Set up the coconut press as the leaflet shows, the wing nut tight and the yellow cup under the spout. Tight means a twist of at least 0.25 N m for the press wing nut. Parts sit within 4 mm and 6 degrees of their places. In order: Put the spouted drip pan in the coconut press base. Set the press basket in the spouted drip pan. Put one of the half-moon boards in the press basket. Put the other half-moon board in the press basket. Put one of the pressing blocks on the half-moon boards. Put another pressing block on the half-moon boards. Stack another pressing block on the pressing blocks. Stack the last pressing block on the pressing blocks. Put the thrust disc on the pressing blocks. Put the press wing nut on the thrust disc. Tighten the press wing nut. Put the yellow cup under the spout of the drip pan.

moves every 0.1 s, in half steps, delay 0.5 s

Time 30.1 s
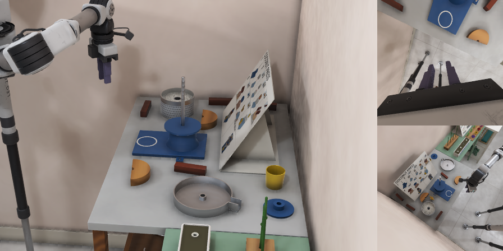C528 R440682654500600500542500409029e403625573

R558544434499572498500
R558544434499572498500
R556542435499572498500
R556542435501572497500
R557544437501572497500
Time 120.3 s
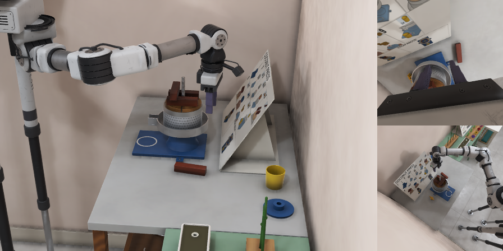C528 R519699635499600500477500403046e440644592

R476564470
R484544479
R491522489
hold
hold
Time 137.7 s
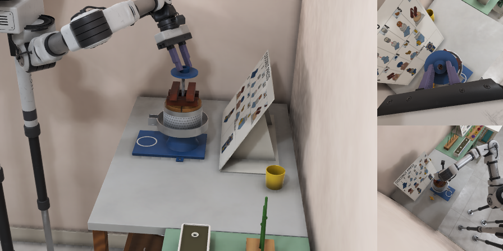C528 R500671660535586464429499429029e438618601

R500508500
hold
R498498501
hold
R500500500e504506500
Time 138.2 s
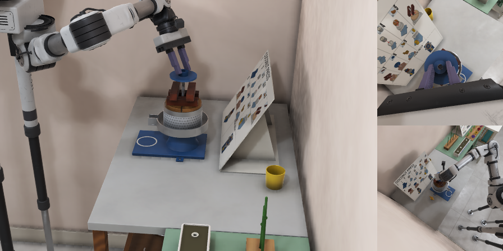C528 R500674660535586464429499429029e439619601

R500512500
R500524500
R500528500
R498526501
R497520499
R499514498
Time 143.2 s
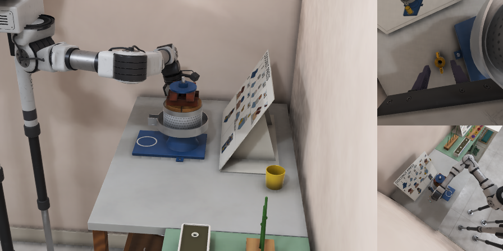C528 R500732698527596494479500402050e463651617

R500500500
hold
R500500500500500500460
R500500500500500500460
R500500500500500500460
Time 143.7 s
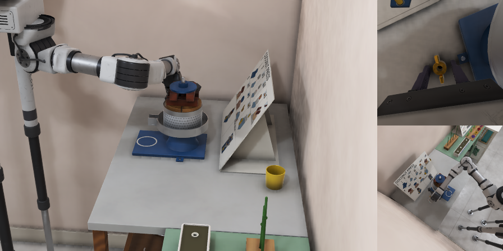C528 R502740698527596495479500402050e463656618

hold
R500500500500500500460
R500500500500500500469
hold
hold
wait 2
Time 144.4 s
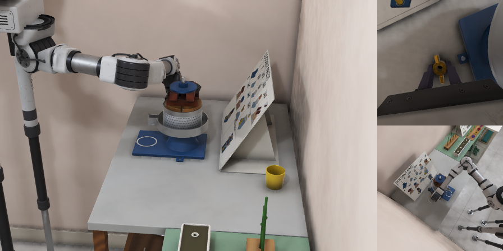C528 R502740698527596495479500402030e463656618

R500480500
R497456499
R486432493500498500500
R472418482500494500500
R460412476500490500500
R454410470498488501500
R452410469498486501500
R453410468499486503500
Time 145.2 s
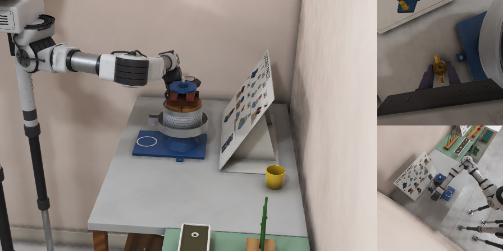C528 R501731697527596495480500402030e462651616

R458410465501480502500
R465412461501472502500
R474420460498466501500
R485430462498464501500
R494440461501464502500
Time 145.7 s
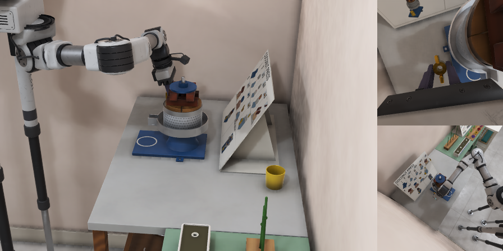C528 R489707689527596498491500400030e451636604

R501446461501464502500
R509448459500464500500
R517450453500464500500
R532456446500466500500
R543462441500468500500
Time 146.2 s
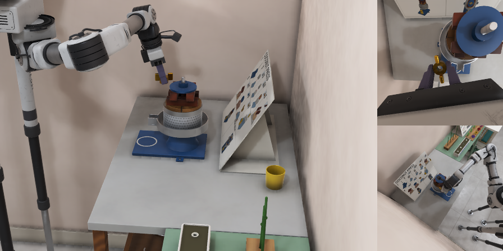C528 R483686678526596506522500402030e434632591

R541474452500478500500
R532486468499486498500
R518494484
R506498494
hold
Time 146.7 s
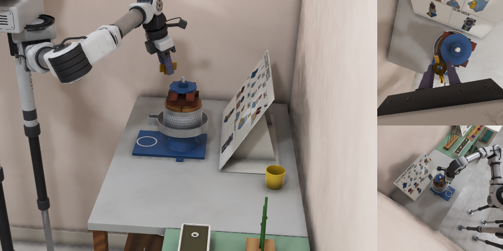C528 R490674665522596515552501415030e426637584

hold
hold
hold
hold
R513500501
R523500502
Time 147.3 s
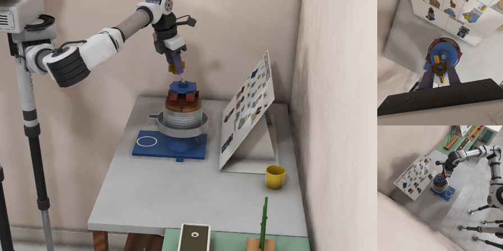C528 R494672660522596515557500418030e426638584

R525504503503502501500
R521506503
R512506500e509512503
R503506501
R500508500
R500508500
R500512500
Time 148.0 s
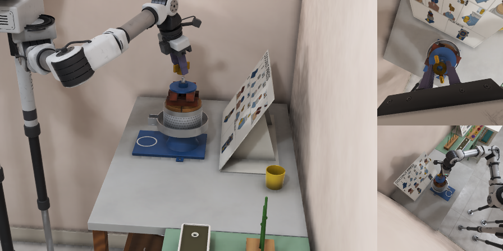C528 R499673661521596516557501418030e429638586

R500514500
R500510500
hold
hold
hold
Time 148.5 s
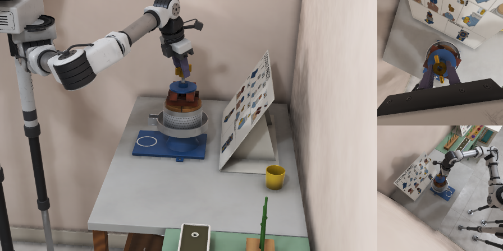C528 R499676661522596516557501418030e429641585

R500504500
R500510500
R500512500
R500510500
R500508500
R500508500500506500500
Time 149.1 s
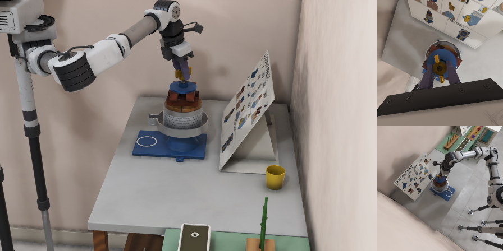C528 R499677661522596516557501418030e429641585

R500508500500538500500
R500508500501572502500
R500508500501588502500
R500506500501586502500
R500506500501554502500
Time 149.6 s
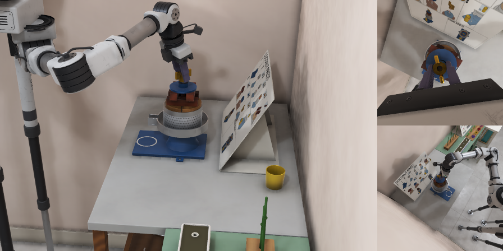C528 R499678660524596515552501415030e429642585

R500506500501520502500
hold
hold
R500508500501500502532
hold
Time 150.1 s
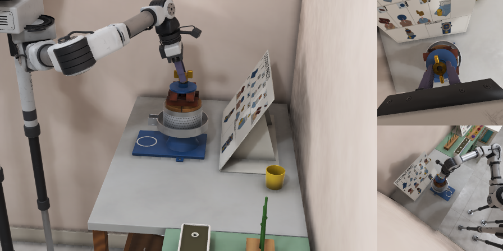C528 R499678660528596499493501400030e430630589

hold
hold
hold
hold
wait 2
R500496500499502503500
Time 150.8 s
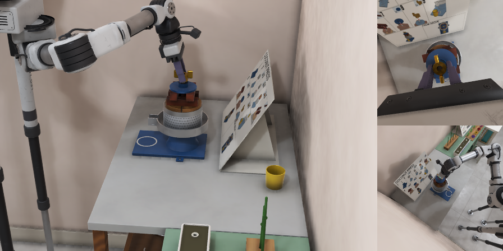C528 R499679660528596498492501400046e430630589

R498480501501502516500
R498464504502500529500
R500474504503498534500
R499490503503500534500
R494494506500500522500
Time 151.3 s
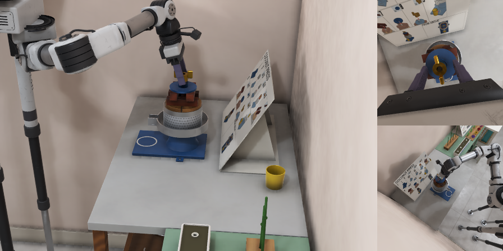C528 R499679660527596498491501400062e430630589

R489490512500500507500
R480492520
R472496527
R477500538e512496511
R490502547e525500520
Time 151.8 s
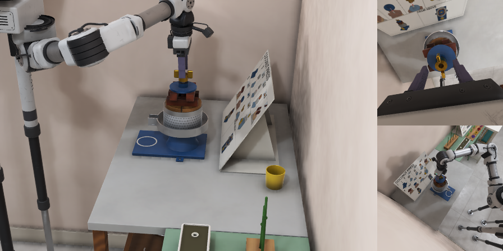C528 R498674662500600500491500400062e438628596

R510502546
R527500542
R542500525
R551500505
R546500482
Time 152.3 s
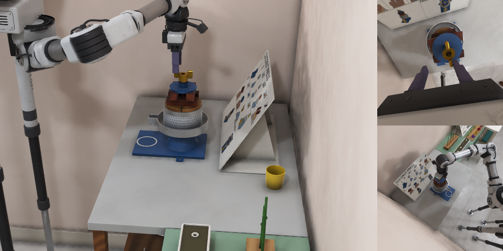C528 R494673670500600500491500400062e441627598

R535500466
R515500453
R496502450
R475502457
R459502469
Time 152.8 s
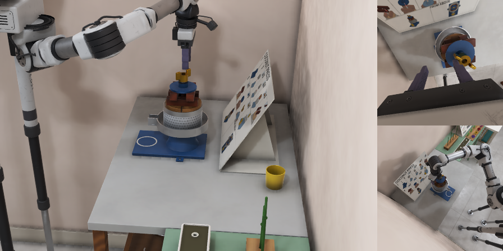C528 R504673674499600500491500400062e448627605

R451500494
R450500515
R463500535
R480500546
R503500548
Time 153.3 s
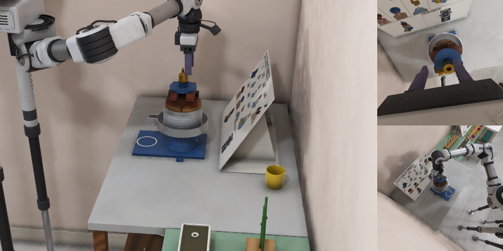C528 R500673663500600500491500400061e441628598

R522500545
R541500531
R550500511
R546502487
R539502468
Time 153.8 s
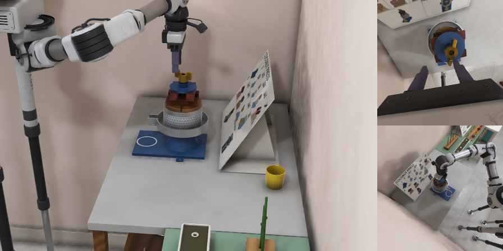C528 R495673673500600500491500400062e441626600

R521500455
R501500450
R478500455
R461502466
R452502488e471504473
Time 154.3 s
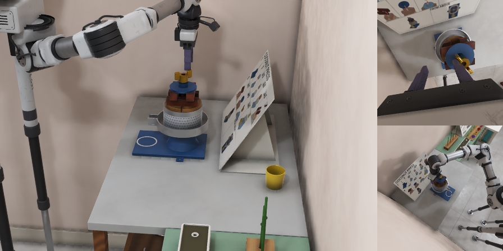C528 R506673671499600500491500400061e447627605

R449500509
R460500530
R476500544
R498500549
R517500549
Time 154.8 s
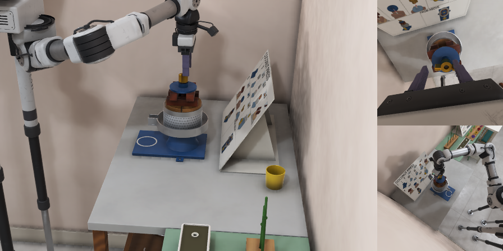C528 R499674663500600500491500400062e439628597

R536500534
R547500515
R550500492
R542500473
R525500458
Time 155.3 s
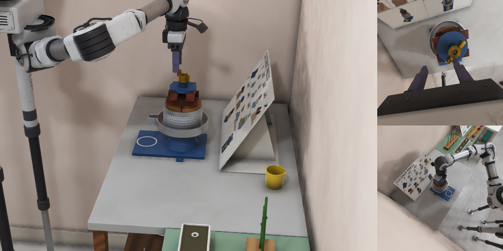C528 R495674673500600500491500400062e443626601

R506502451
R485502455
R466502462
R453500483
R450500504
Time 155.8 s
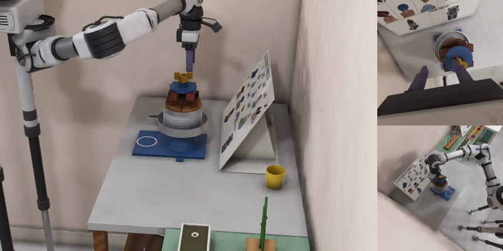C528 R506674670499600500491500400061e446627604

R457500525
R469500541
R491500549
R513500549
R534500538
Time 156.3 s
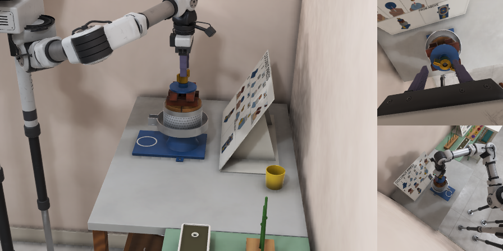C528 R496674664501600500491500400062e438627596

R546500520
R548500497
R545500478
R530500462e498514489
R512500452
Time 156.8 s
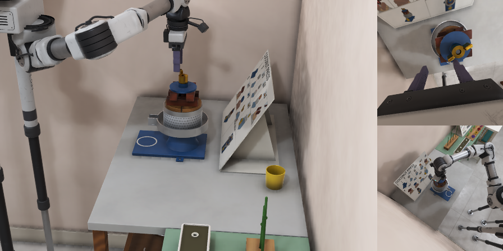C528 R497674674500600500491500400062e444625603

R489502453
R473502458
R469502470
R474500481
R481500486
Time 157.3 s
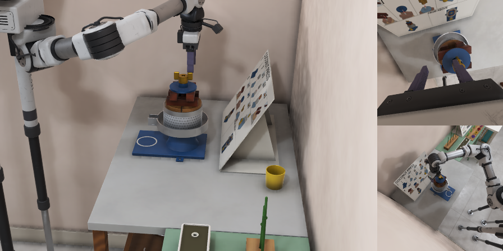C528 R506674667500600501491501400061e446627603

R490500488498496501500
R496506493500472500500
R499510498500450500500
R500512500500446500500
R500510500500454500500
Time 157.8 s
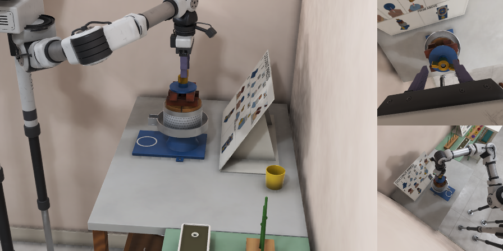C528 R499674661500600500491500400062e438628596

R500506500500472500500
hold
hold
hold
hold
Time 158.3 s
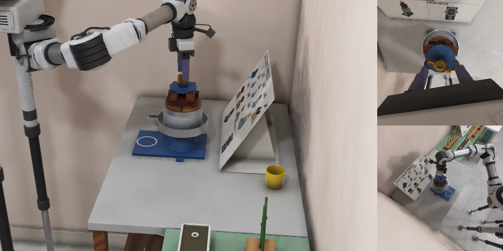C528 R499676660500600500529500404062e439632595

R500500500500500500474
hold
hold
hold
hold
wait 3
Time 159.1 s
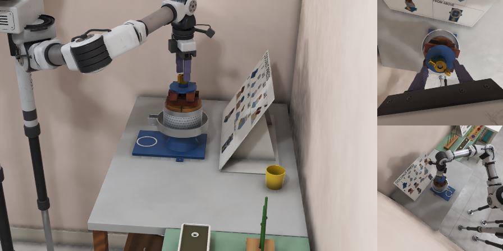C528 R499677660500600500533500406060e439632595

R500502500
R500506500
R500506500500516500500
R500502500500542500500
R498500501500568500500
R500500500500588500500
R500500500501596502500
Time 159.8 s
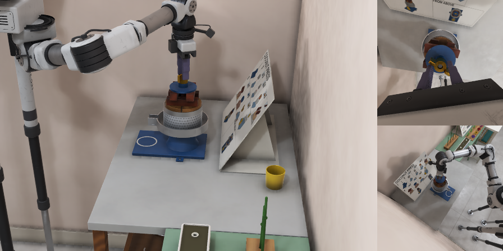C528 R499677660500600500533500405036e439633594

R500500500501596502500e492476505
R498500501500586500500e497492502
R498500501500570500500e503510498
R498500501500550500500
R500500500500534500500
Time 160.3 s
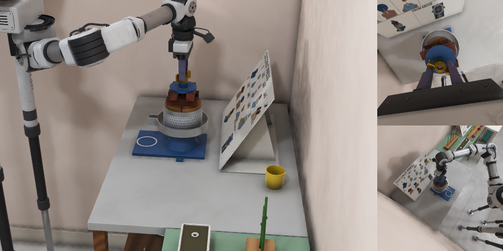C528 R499678660500600500460500408036e437627595

R500498500500522500500
hold
hold
hold
hold
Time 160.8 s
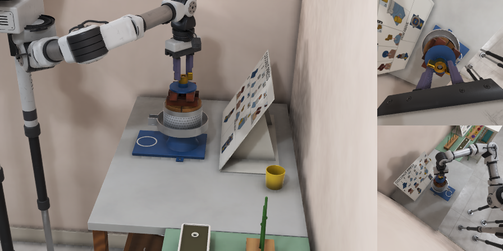C528 R499678660500600500422500438038e437626596

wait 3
R500494500500490500512
R500490500500478500500
R500480500500482500500
R498472501500492500500
R500468500e502496503
R500468500e502496503
R500482500e500492504
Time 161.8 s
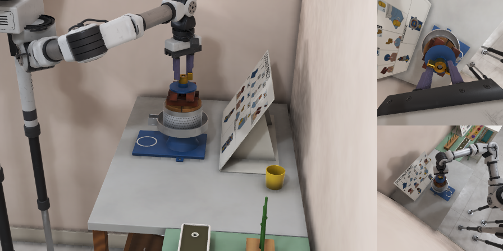C528 R499677660500600500424500435036e437626596

hold
hold
R500500500
hold
hold
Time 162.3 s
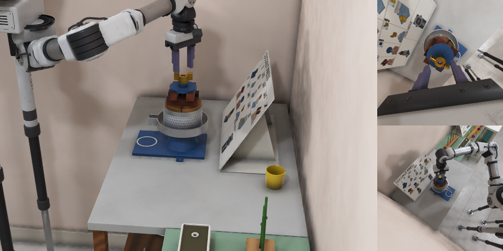C528 R499669660500600500428500431050e437624597

R500502500
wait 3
R514492507
R532482513
R549474521
R557470525
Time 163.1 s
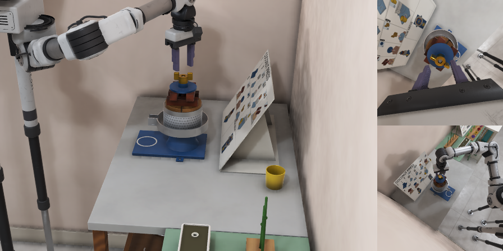C528 R499669660500600500428500431050e437624597

R549474521
R536480515
R519490507
hold
R500500500
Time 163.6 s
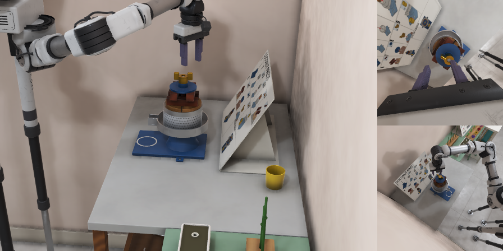C528 R510664665499600500428500431050e444622604

hold
hold
B501497500
B503492499
B506486498
B508481498
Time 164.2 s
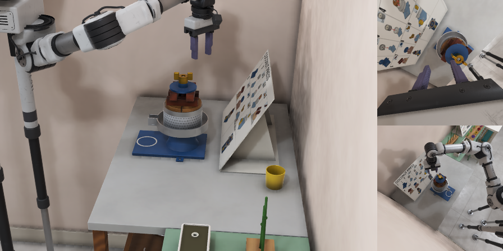C528 R513662666500600500428500431050e447621608

B510476498
B511472497
B513467496
B514464496
B515462496
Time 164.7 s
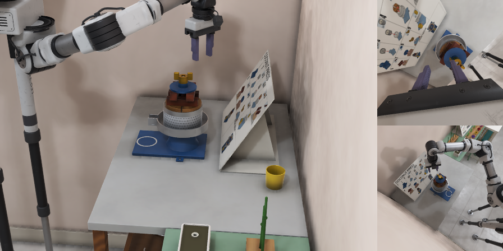C528 R515662660500600500427500431050e448621602

B516460496
B516458496
B516458496
B516459496
B516460496
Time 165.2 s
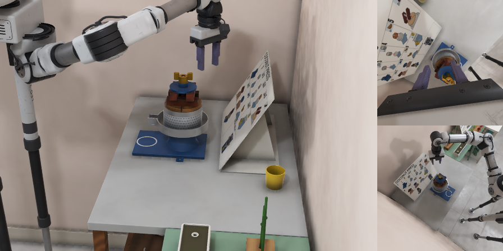C528 R519662636500600500426500432050e452621581

B516462496
B514464496
B513468496
B511472497
B509477497
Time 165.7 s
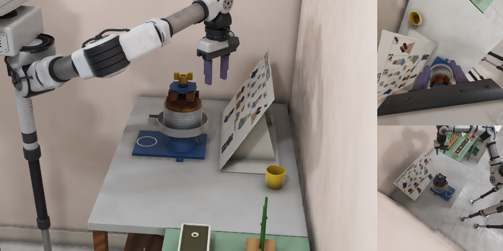C528 R523662611500600500425500433050e455621556

B507481498
B506486499
B503492499
hold
hold
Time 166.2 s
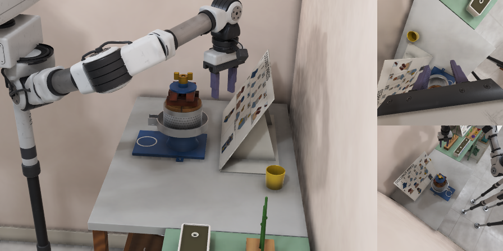C528 R527662591500600500425500434050e458621536

hold
hold
hold
hold
R508512505500486500528
